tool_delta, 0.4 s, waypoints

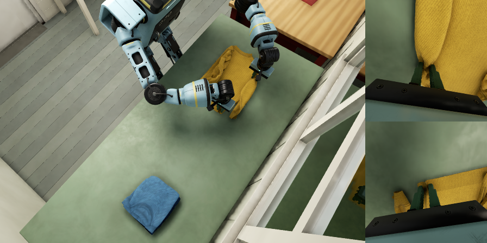R 164 1166 530, 1 100 1, -79 0 61, 14. L 366 1165 717, -5 100 4, -79 -7 61, 18. Base. Camera 1180, -3 93 37, 100 3 0

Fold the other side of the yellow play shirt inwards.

R501504504500500500494 L499503504499500499493 B500500500
